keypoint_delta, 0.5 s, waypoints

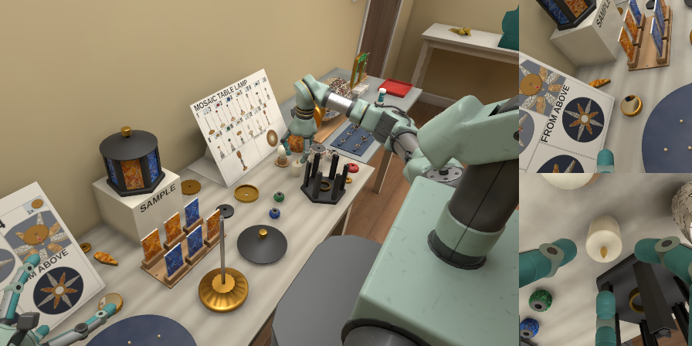R 168 674 1007, 0 100 0, 97 0 -25, 53, tips 0 -35 146, 30 17 146, -30 17 146. L -304 529 326, 13 30 94, 99 2 -14, 142, tips 0 82 147, 71 -41 147, -71 -41 147. Base. Camera 767, 3 60 80, 100 -4 0

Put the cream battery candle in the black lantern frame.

R498550500496500501504500499t500500500i500500501m500500501 L500499499500501501500500501 B500501500
